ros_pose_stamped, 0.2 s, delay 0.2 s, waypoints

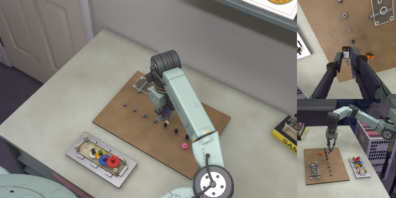R 718 150 130, 1 -1 -100, 98 -19 1, 19. Base. Camera 148 -277 1148, 46 40 -80, 66 -75 1
pose: {position: {x: 0.7180, y: 0.1505, z: 0.1299}, orientation: {x: 0.772, y: 0.636, z: 0.000, w: 0.005}}
gripper: {position: 0.0191}
base: {forward: 0.0000, left: 0.0000, turn_left: 0.000}

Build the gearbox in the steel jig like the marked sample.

pose: {position: {x: 0.6334, y: 0.2078, z: 0.1291}, orientation: {x: 0.746, y: 0.665, z: -0.003, w: 0.000}}
gripper: {position: 0.0000}
base: {forward: 0.0002, left: 0.0002, turn_left: 0.000}
